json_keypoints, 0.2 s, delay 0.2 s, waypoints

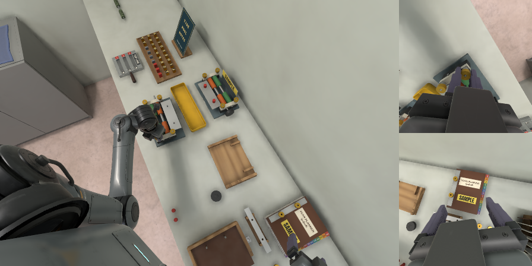R 330 -300 202, 57 0 -82, 0 -100 0, 94. L 299 383 77, 0 0 -100, -30 95 0, 22. Base. Head 42 69. Camera 202 37 902, 27 24 -93, 66 -75 0
{"right": {"points": [261.8, -299.8, 300.1, 330.4, -243.0, 201.6, 330.4, -357.0, 201.8]}, "left": {"points": [298.5, 382.8, 196.8, 292.6, 402.9, 76.8, 305.2, 362.7, 76.9]}, "base": [0.0, 0.0, 0.000], "head": [0.725, 1.200]}

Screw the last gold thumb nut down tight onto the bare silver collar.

{"right": {"points": [261.6, -299.9, 299.3, 330.3, -243.1, 200.8, 330.3, -357.1, 201.0]}, "left": {"points": [298.3, 381.9, 197.3, 287.5, 405.5, 77.3, 309.9, 358.5, 77.3]}, "base": [-0.1, 0.1, -0.001]}
